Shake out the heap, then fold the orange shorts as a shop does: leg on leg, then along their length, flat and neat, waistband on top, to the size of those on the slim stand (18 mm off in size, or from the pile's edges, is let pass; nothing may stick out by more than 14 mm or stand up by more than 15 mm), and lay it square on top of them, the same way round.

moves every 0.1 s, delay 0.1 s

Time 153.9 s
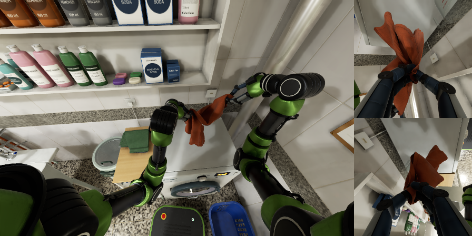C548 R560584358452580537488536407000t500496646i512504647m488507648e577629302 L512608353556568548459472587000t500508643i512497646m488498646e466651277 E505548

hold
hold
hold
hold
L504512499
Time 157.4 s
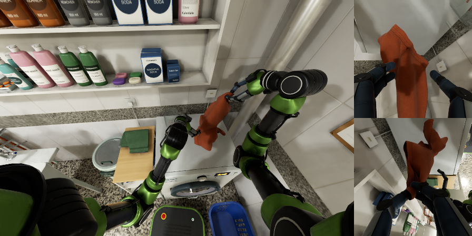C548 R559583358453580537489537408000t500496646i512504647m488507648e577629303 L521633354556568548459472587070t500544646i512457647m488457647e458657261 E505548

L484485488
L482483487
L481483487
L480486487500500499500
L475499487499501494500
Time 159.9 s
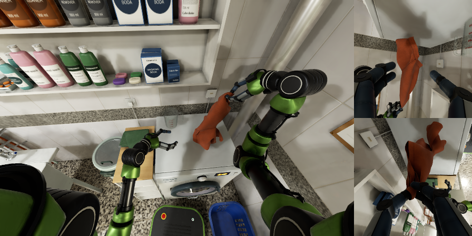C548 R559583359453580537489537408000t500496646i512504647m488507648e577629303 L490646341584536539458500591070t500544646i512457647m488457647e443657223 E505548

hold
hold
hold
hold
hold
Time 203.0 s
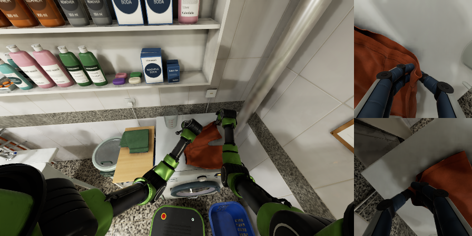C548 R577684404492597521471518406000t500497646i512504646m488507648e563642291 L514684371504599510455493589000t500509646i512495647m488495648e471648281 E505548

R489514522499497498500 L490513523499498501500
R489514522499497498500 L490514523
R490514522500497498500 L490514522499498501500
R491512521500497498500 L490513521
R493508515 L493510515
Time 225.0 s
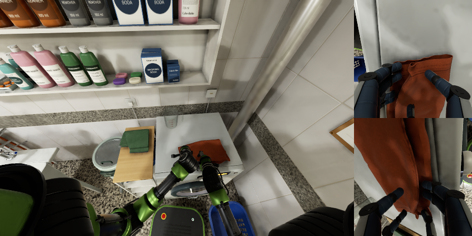C548 R534692328486586549492548413037t500472645i512526647m488526646e566652203 L512692331503598518488482598049t500534645i512467646m488468646e448659249 E505548

Li500501500
Ri500504501
Ri500504501 L500499499
Ri500504502 L500497499
L500495499
L500492500499500500500
L499489501498500500500
L499485504496500500500
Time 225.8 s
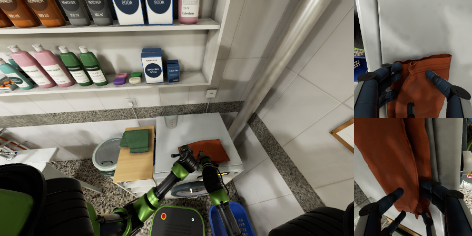C548 R534692328486586549492548413037t500472645i512526647m488526646e566652203 L512690331503598517488483598049t500534645i512468646m488468647e449659249 E505548

L499483509494499500500
L498482515492499501500
L497486525491499501500
Ri500505500 L496490532490499501500
L496496533491500500500
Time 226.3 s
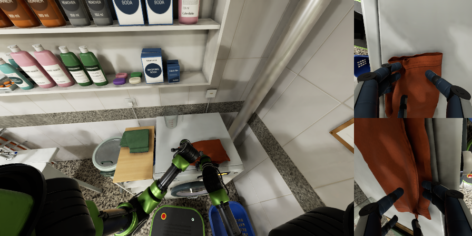C548 R534692328486586549492548413037t500472645i512526647m488526646e566652203 L511685338502600508487493599049t500534645i512468646m488468647e456658257 E505548

L496501529492500500500
L497504519495500500500
L498506510
hold
Ri500504501
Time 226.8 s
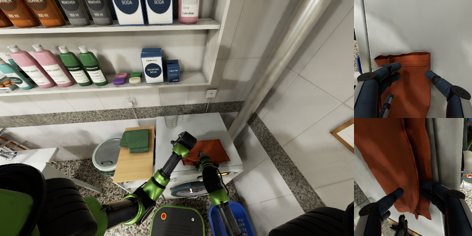C548 R534692328486586549492548413037t500472645i512526646m488526646e566652202 L510686345502600500487500599049t500534645i512468646m488468647e459657263 E505548

hold
hold
L499505499
L498511497
L497515495
L498516494
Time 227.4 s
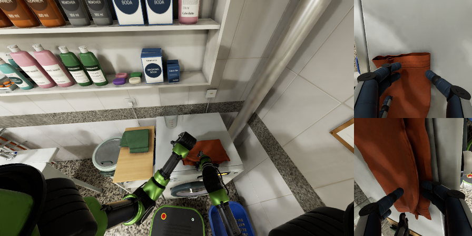C548 R534692328486586549492548413037t500472645i512526646m488526646e566652203 L510688345502600500487500599049t500534645i512468646m488468647e459657263 E505548

L499515493
L499513493
L499510493
Ri500503501 L500507495
Ri500503502 L500505496
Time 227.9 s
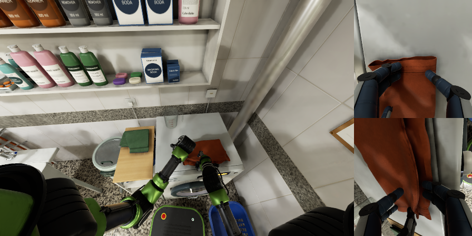C548 R534692328486586549492548413037t500472645i512526646m488526646e566652203 L509693343502600500487500599049t500534645i512468646m488468647e457658260 E505548

L500504497
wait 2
Ri500504501 Lt500499500i500499500
Lt500499500
Lt500499501
L499501498i500499501
hold
L500501496i500499501
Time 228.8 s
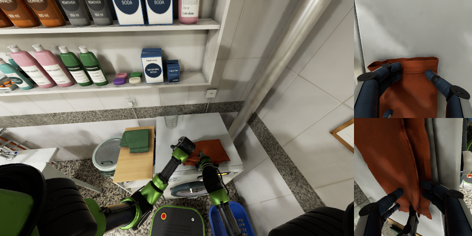C548 R534692328486586549492548413037t500472645i512526647m488526646e566652203 L510694342502600501487500599048t500533646i512468646m488468646e457658260 E505548

Ri500505500 L500501495t500499500
L500501493
L500501493
L500501492i500498500
L500501492
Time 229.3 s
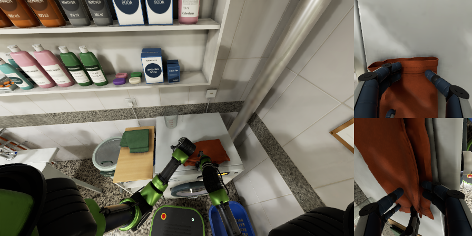C548 R534692328486586549492548413037t500472645i512526646m488526646e566652203 L510694341502600501487500599048t500533646i512468647m488468646e456658259 E505548

L500501492m500498501
L500501493
hold
hold
Lt500499499
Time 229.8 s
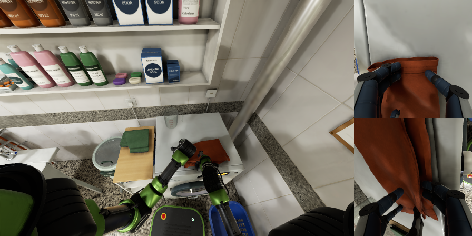C548 R534692328486586549492548413037t500472645i512526646m488526646e566652203 L510694339502600501487500599048t500533646i512468647m488468647e456658258 E505548

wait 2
Ri500504501 L499501502m500498500
L499501506t500501500
Ri500504501 L498501511
Ri500504502 L498501513i500501500
L498501515t500501501
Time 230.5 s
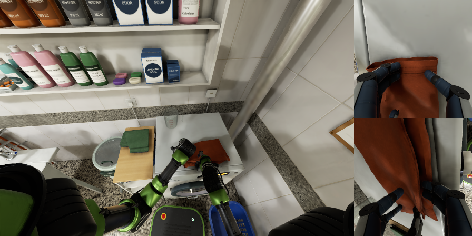C548 R534692328486586549492548413037t500472645i512526646m488526646e566652203 L510694340502600500487500599049t500532645i512466647m488467647e456658259 E505548

L498501515m500501500
L498501514
L498501512i500502500
Lt500501500m500502500
L499501505
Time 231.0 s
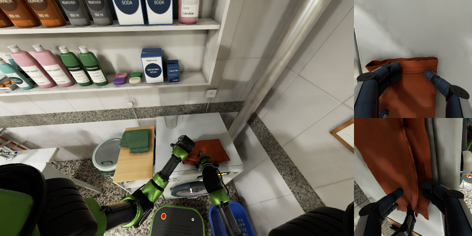C548 R534692328486586549492548413037t500472645i512526647m488526646e566652203 L509694346502600500487500599049t500533646i512467647m488467647e458657262 E505548

Li500502500
hold
Lt500501500
Lm500502499
R500500500i500504500 L499500500
R500495500 L499495500
R500489500 L499489500t500501500m500501500
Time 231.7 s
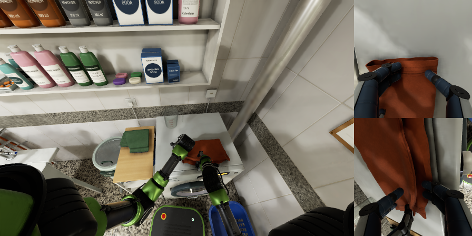C548 R534692328486586549492548413037t500472645i512527647m488526646e566652203 L509694346502600500487500599048t500533645i512468647m488469646e458657263 E505548

R499483500 L500483500
R499481499i500499500 L500481499m500500501
R499485499 L500485499i500499500m500499501
Ri500497499 Lt500499500
hold
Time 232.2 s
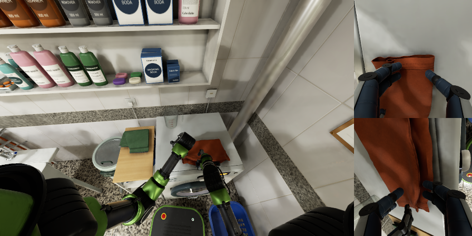C548 R534686328486586549492548413038t500472645i512528647m488526646e566652203 L509689346502600500487500599048t500534645i512468647m488468647e459657263 E505548

Ri500498500 L499498499
hold
hold
R500499500498500500500 L501496497505500500500t500504500i500496500m500496500
R500498500495500500500 L502493495510501499500t500513500i500487500m500488500
R501497501493500500500 L503490493514501499500t500520500i500480500m500480500
